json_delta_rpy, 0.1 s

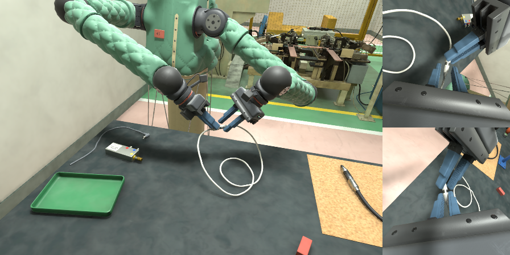R 695 450 119, -21 69 -69, 59 65 47, 12. L 674 481 120, 21 -62 -75, -59 -69 41, 26. Camera 1392 646 534, -80 -32 -51, -38 92 2

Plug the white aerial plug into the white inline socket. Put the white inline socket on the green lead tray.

{"right": {"grip": 0.00}, "left": {"grip": 0.27}}
